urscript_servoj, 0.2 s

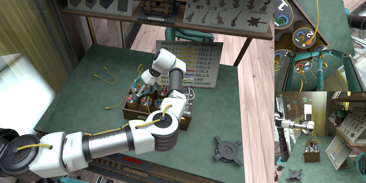R joints 91 72 -101 72 -60 86 69, 504 -407 187, -9 45 -89, -28 84 46, 8, tips 0 -11 199, 9 4 200, -9 5 200. Torso joints 457. Base. Camera -84 -555 992, 60 14 -78, 19 -98 -3
servoj([1.5807, 1.2484, -1.7630, 1.2516, -1.0480, 1.5065, 1.2016])
rq_move(243)
set_thumb([0.000, -0.011, 0.199])
set_index([0.009, 0.004, 0.200])
set_middle([-0.009, 0.005, 0.200])
set_torso([0.457])
set_base([0.000, 0.000, 0.0000])

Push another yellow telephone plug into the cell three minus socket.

servoj([1.5654, 1.2452, -1.7655, 1.2446, -1.0455, 1.4926, 1.1903])
rq_move(255)
set_thumb([0.000, -0.009, 0.198])
set_index([-0.006, 0.001, 0.195])
set_middle([0.006, 0.000, 0.194])
set_base([0.000, 0.000, 0.0001])
